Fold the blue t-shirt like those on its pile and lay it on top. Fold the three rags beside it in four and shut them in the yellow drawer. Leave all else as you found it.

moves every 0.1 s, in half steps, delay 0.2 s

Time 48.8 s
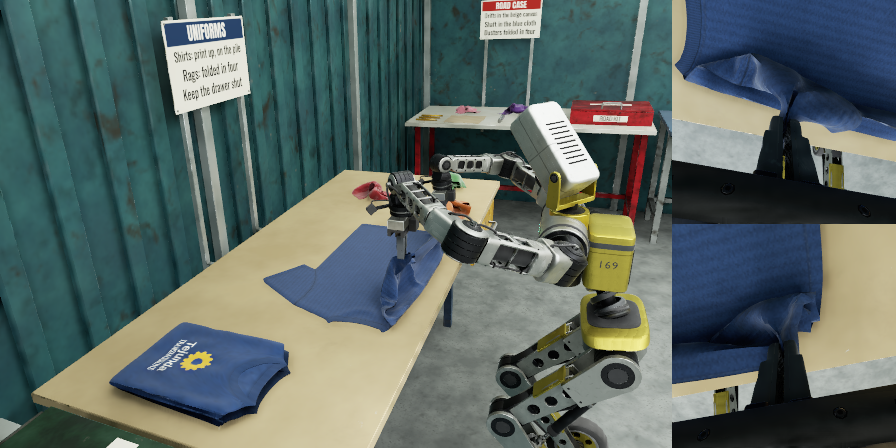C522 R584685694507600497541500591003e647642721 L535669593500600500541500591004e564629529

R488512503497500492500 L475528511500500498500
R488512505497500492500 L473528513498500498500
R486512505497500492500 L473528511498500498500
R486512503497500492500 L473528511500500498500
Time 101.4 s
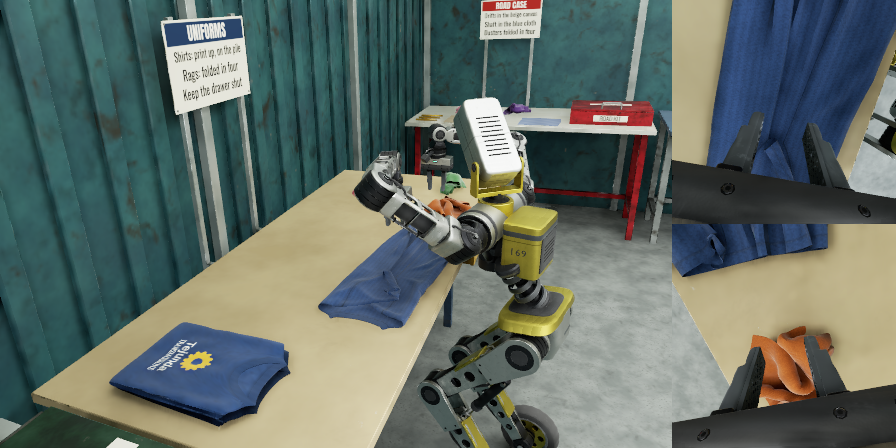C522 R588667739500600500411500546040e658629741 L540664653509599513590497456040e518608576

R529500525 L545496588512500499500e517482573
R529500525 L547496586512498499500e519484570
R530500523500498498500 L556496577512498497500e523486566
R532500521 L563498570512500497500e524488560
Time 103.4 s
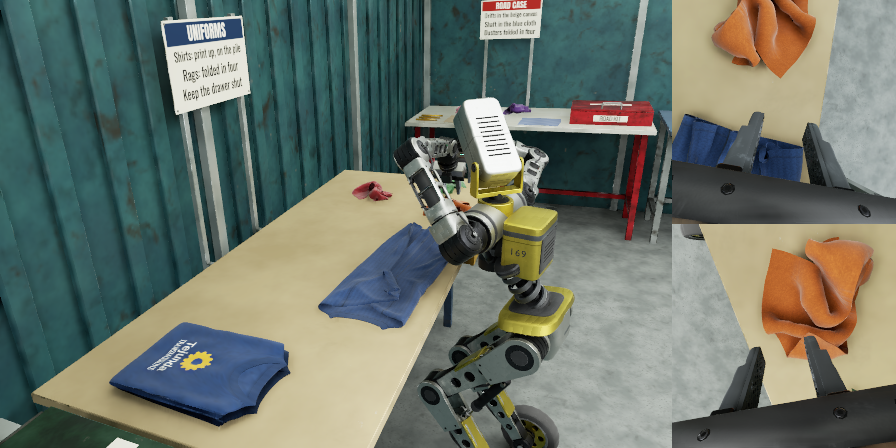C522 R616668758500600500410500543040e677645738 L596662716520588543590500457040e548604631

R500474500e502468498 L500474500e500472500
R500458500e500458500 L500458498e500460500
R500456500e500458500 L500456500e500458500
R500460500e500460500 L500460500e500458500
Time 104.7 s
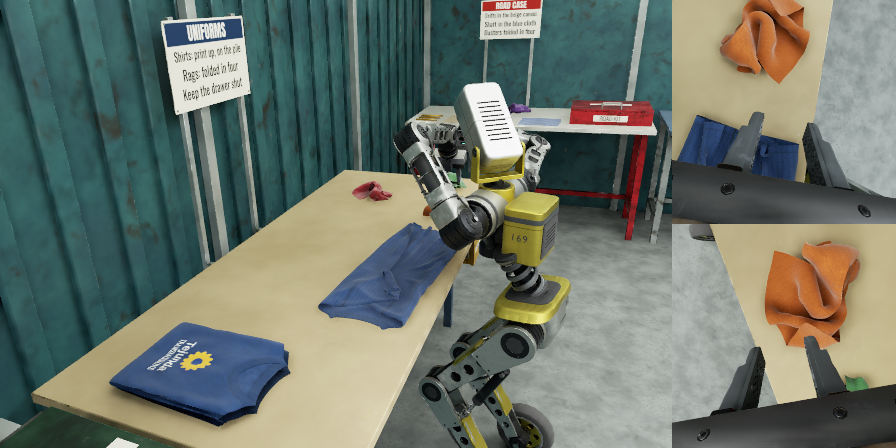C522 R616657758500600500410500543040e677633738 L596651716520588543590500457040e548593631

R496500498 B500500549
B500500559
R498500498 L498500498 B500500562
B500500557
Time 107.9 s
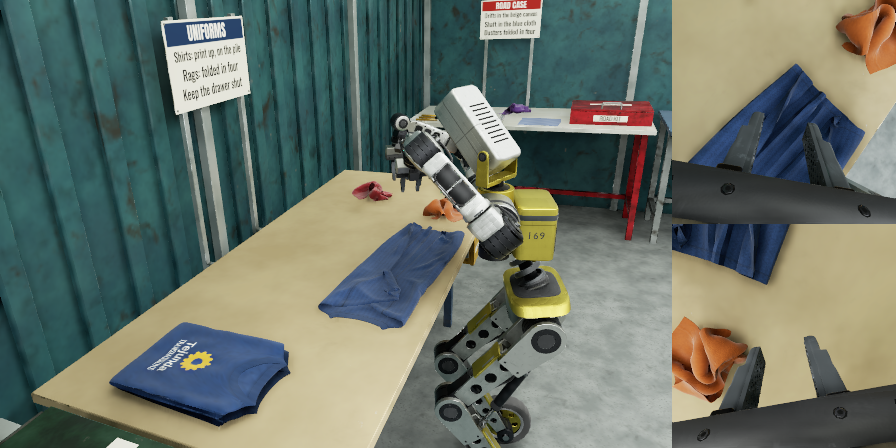C522 R551656741500600500400500496040e614633751 L554651694498588547600500505040e552592596

B500500514
B500500512
B500500511
B500500510
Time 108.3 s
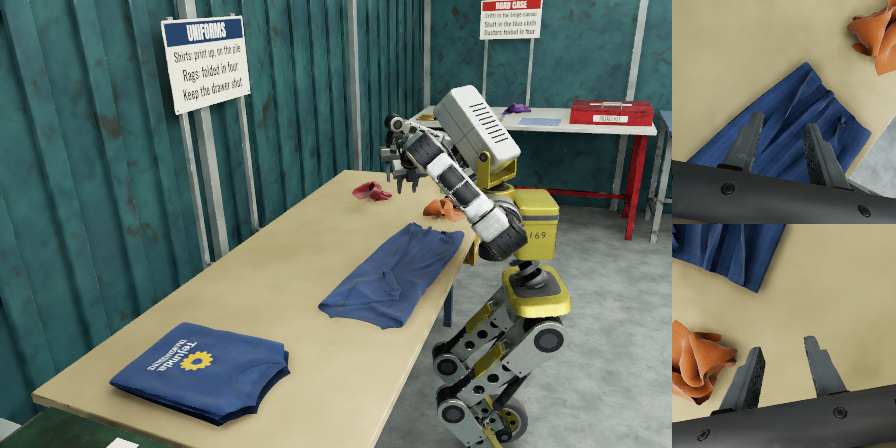C522 R546656737500600500400500491040e609633751 L551651691495588547600500509040e553592593

B500500509
B500500508
B500500507
B500500505
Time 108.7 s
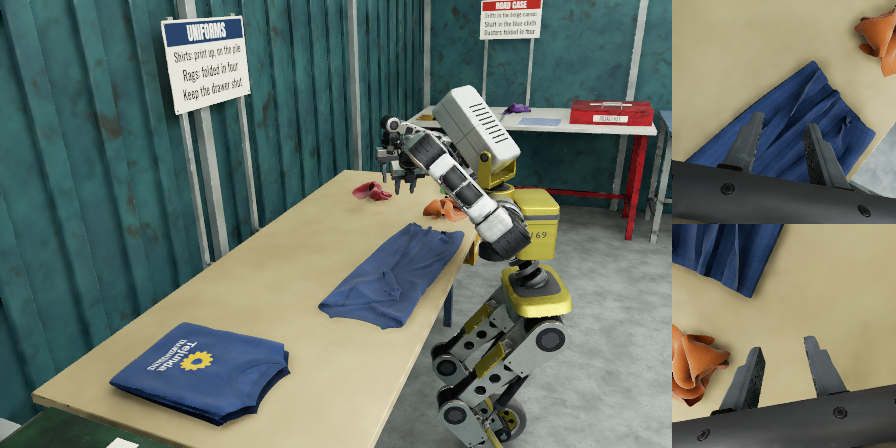C522 R543656735500600500401500488040e605633751 L549651689494588547599500512040e554592592

B500500503
hold
hold
hold
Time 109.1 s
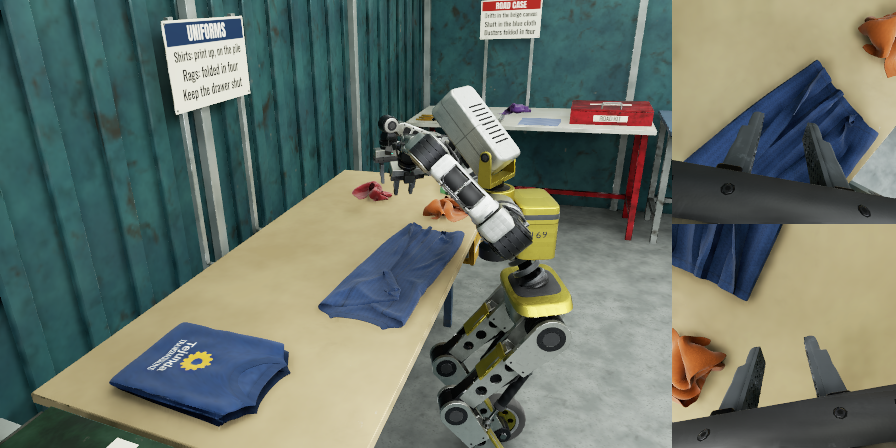C522 R541656734500600500401500487040e604633751 L548651688493588547599500513040e554592591

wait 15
B499500500
B496500502
B492500503
B488500505
B485500507
B481500508
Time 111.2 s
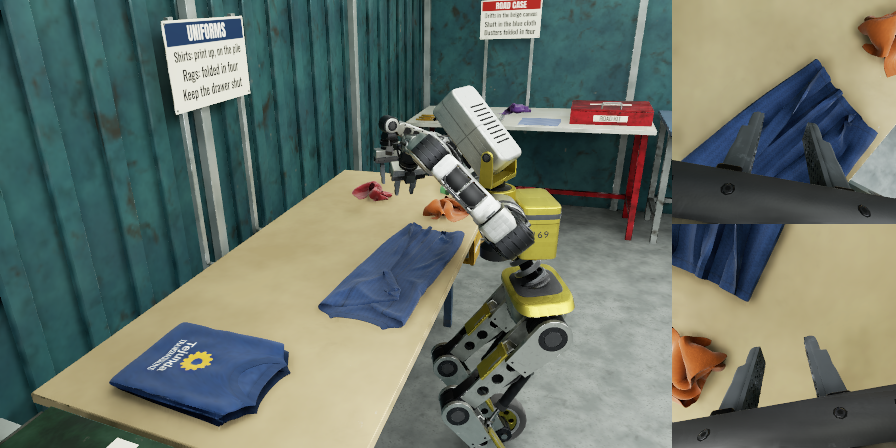C522 R543657734500600500401500486040e606633750 L550651687493588547599500514040e557592590

B477500510
B473500511
B469499513
B466499514
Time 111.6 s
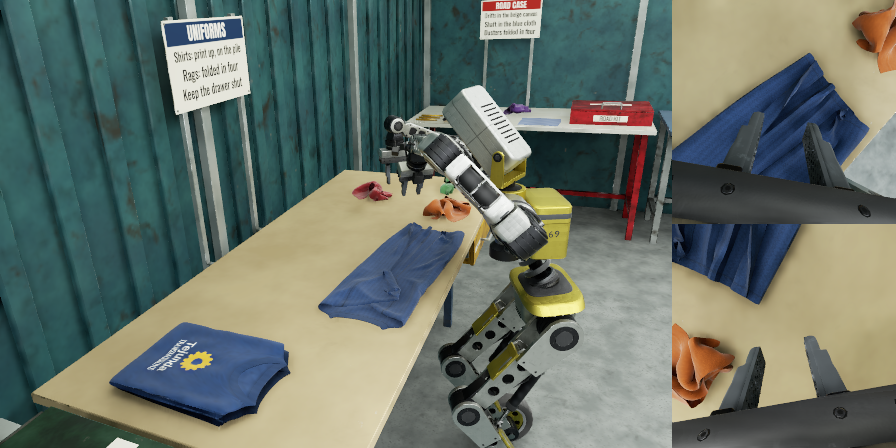C522 R548657731500600500401500484040e612633749 L557651685492588546599500517040e568593588

B463499516
B460500517
B456500519
B453499520
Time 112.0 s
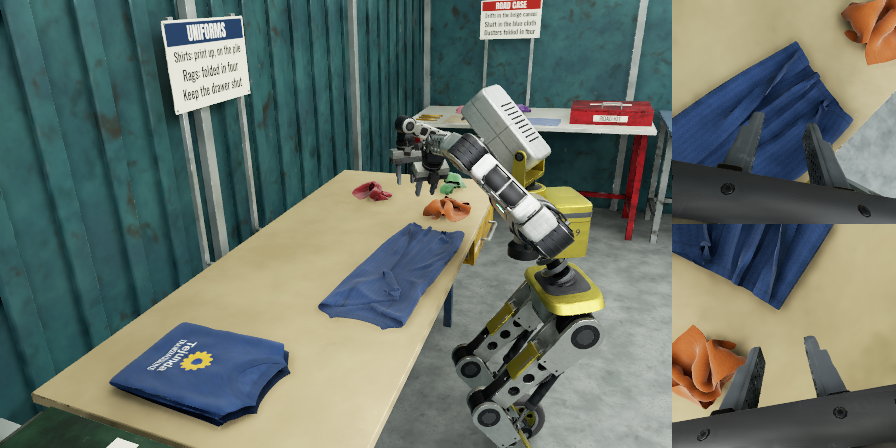C522 R559657727500600500402500479040e621633748 L569651682490588546598500521040e585593585

R500500500 B450499521
L500500500 B447499523
B444499524
B441498525
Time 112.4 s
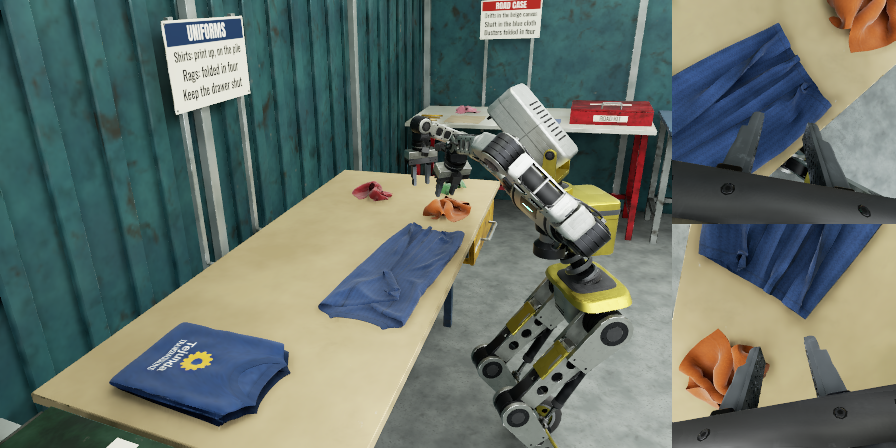C522 R573657723500600500404500473040e635633747 L586651678487588545596500527040e609593582

B439498525
B437498527
B435499528
B433499529
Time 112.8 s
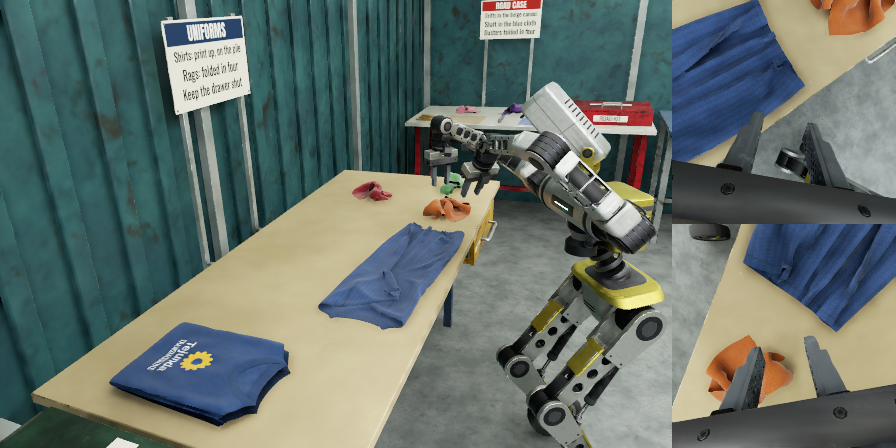C522 R591657718500600500406500466040e651633748 L608651675484588544594500534040e639592581

B431498529
R500500500 B430498530
B428498530
B427498531
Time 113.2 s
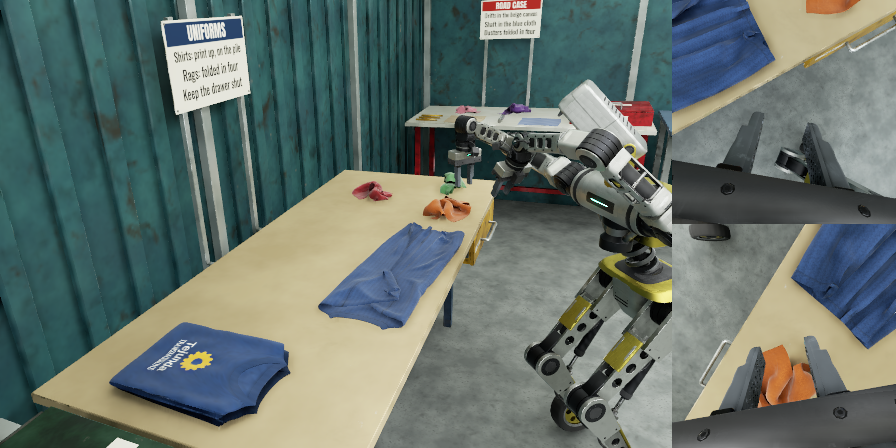C522 R612657715500600500409500458040e669633750 L633651673480588543591500542040e672592582

B426498532
B425498532
B424498532
B424497532
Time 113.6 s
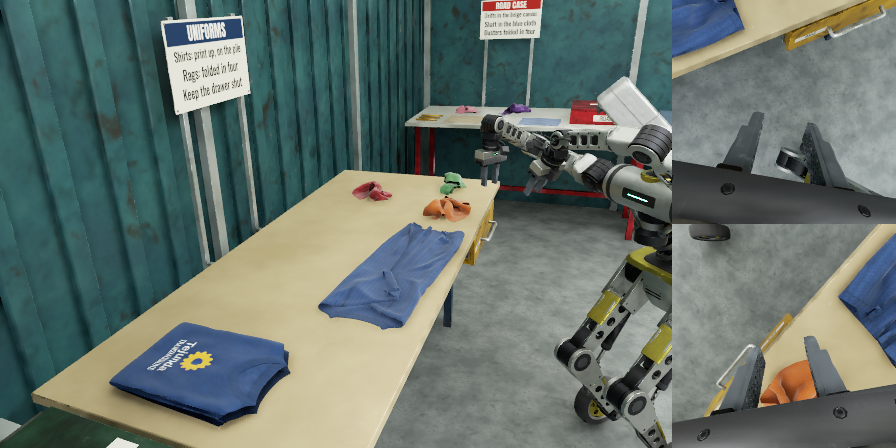C522 R635657713500600500414500450040e689633753 L660651673476588541586500551040e707592587

B424497532
B424498533
B423498533
B424498532
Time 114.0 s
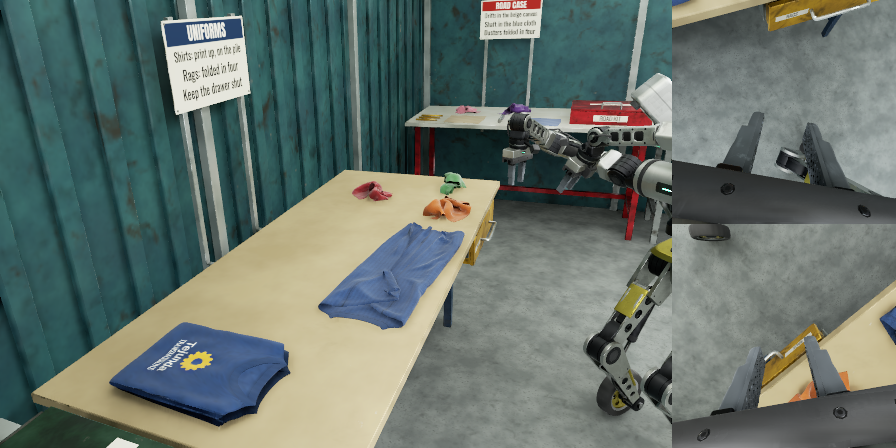C522 R659657714500600500419500441040e709633759 L687651677472588538581500559040e743592595

B424498532
B425498532
B426498532
B428498531
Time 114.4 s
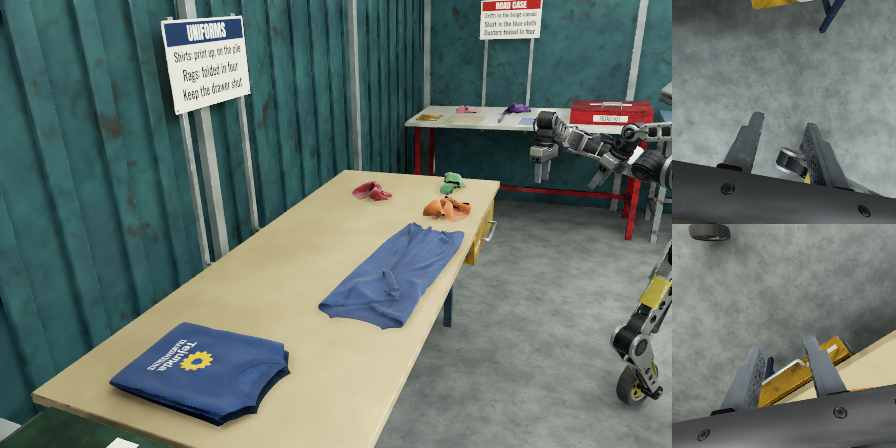C522 R683657717500600500425500434040e728633767 L715651683468588535575500566040e778592607

B429498530
B430498529
B431498529
B433498529
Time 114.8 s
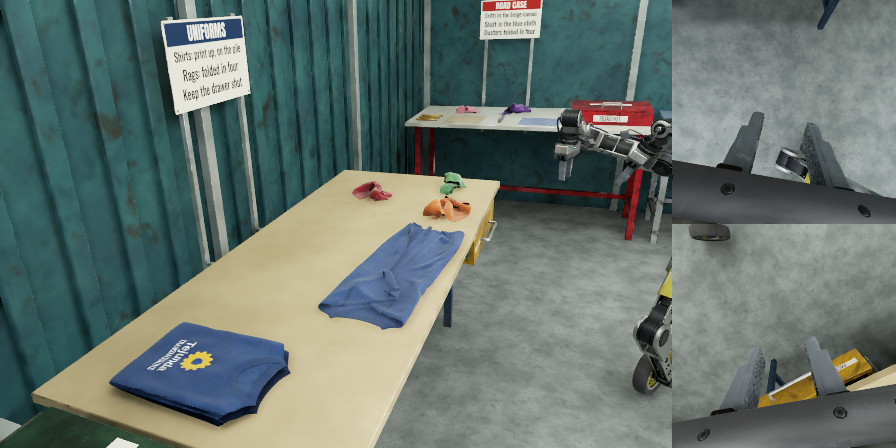C522 R705657722500600500432500427040e745633776 L740651691465588532568500573040e810592621

B436498528
B438498526
B440499525
B442499524
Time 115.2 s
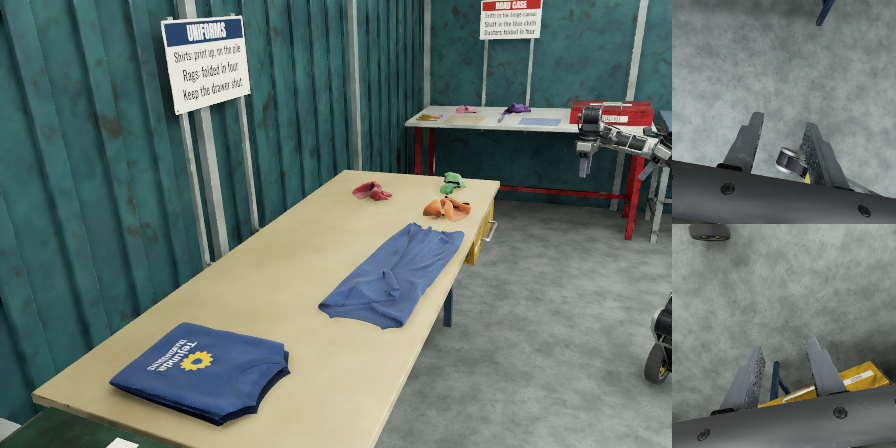C522 R725656728500600500438500421040e760633785 L762651700463588529562500579040e837592637

B445499523
B448499522
B451499521
B454499520
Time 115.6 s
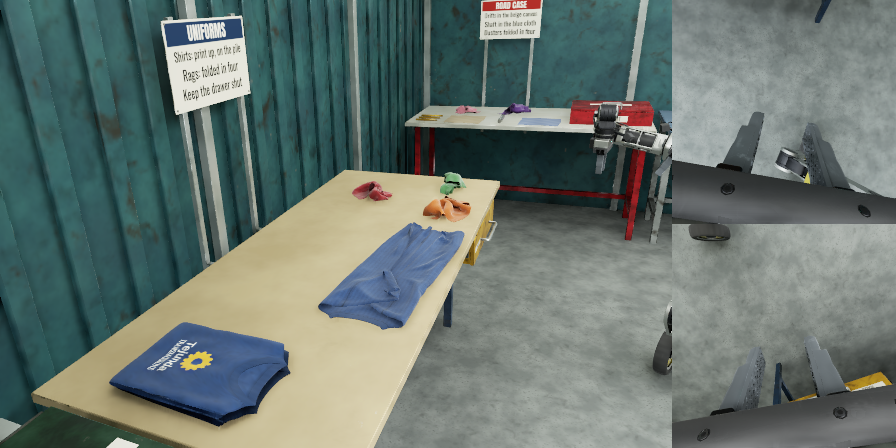C522 R741656735500600500444500417040e772633794 L781651710461588526556500583040e860592652

B457499519
R500500502 B460499517
B464500515
B468500514
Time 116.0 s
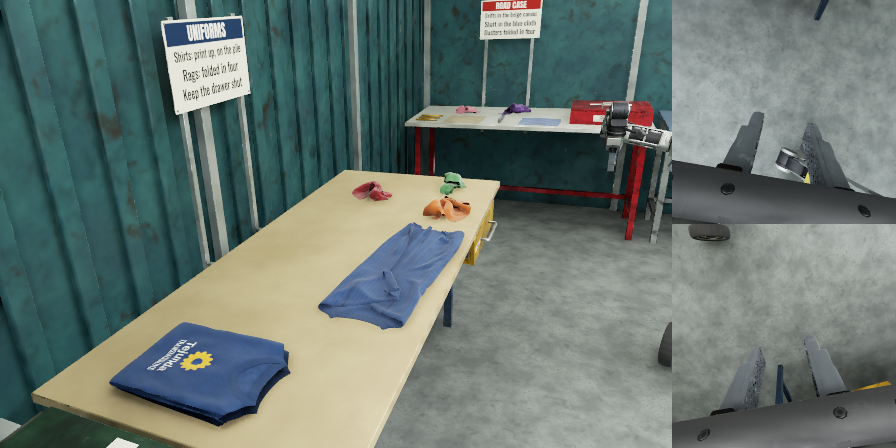C522 R754656742500600500449500414040e781633802 L795651719459588524551500586040e877592665

B471500513
B474500511
B478500509
B482499507
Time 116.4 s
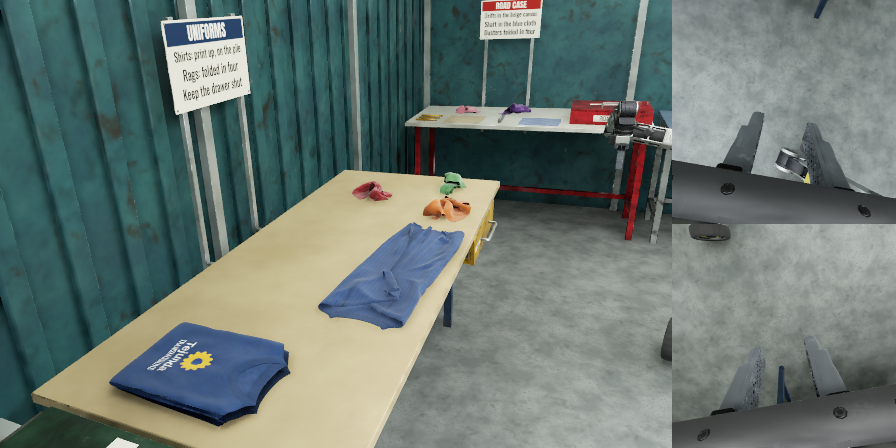C522 R763656747500600500452500412040e787633807 L805651725458588522547500588040e888592674

B486499506
B489500505
B493501503
R500500498 L500500500
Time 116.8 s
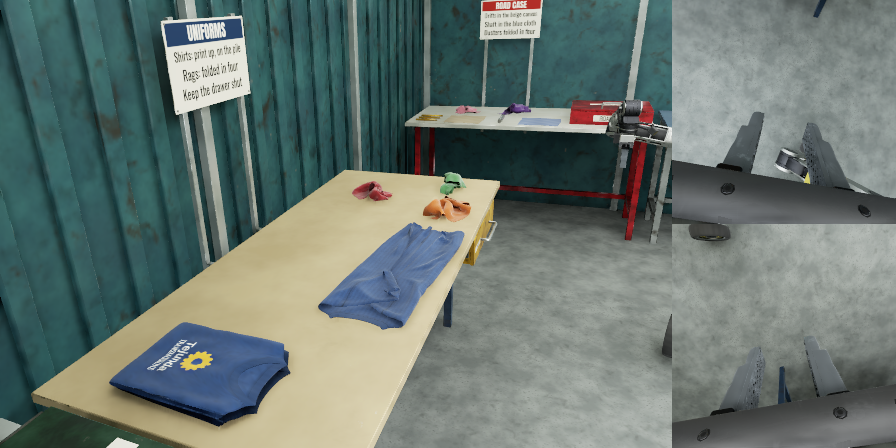C522 R767656750500600500454500411040e790633811 L809651729458588521545500589040e893592679

hold
hold
hold
hold
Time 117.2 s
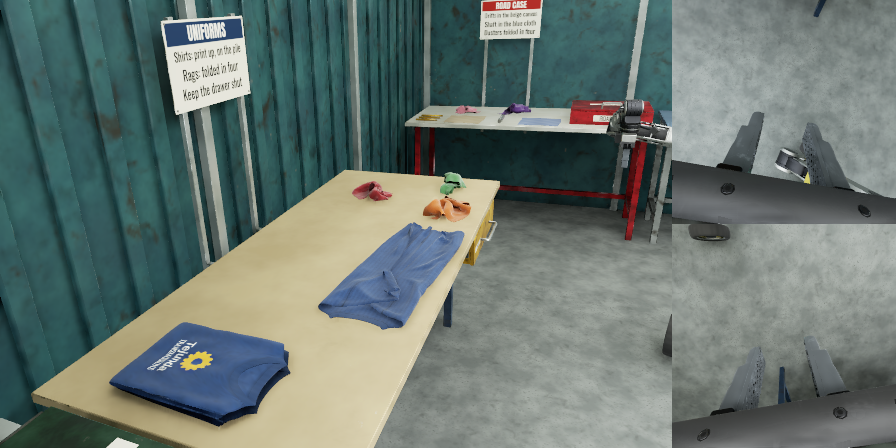C522 R768657750500600500455500411040e790633811 L810651729458588521545500589040e894592679

B501500499
B503500494
B507500487
B511500480
B515500473
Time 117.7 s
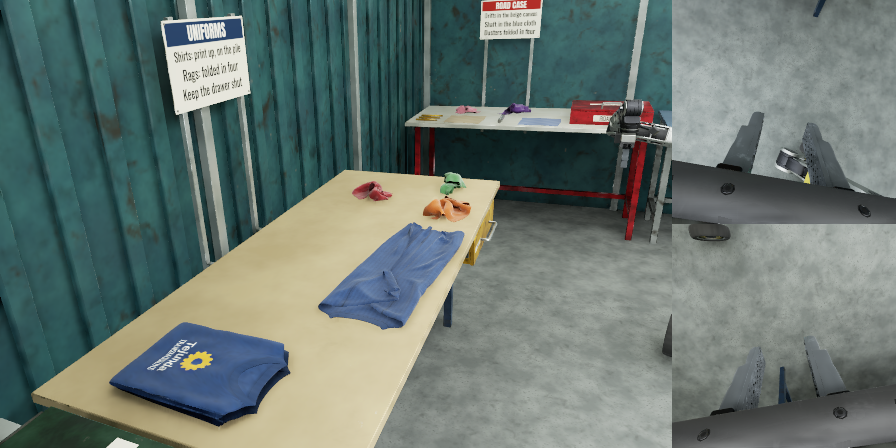C522 R768656751500600500454500411040e790633812 L810651730458588522546500589040e892592679

B518499466
R500500502 B522499460
L498500502 B525499454
B528499448
